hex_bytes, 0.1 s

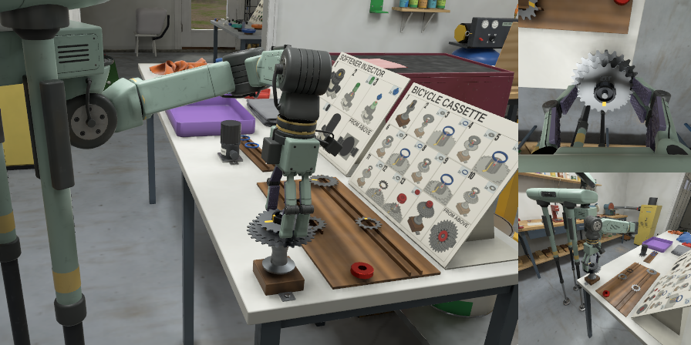R 59 395 787, -7 100 -2, 33 0 -94, 86. Base. Camera 1322, 2 37 93, 100 -5 0

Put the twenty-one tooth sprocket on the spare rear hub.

80080081A80080080056E800800800
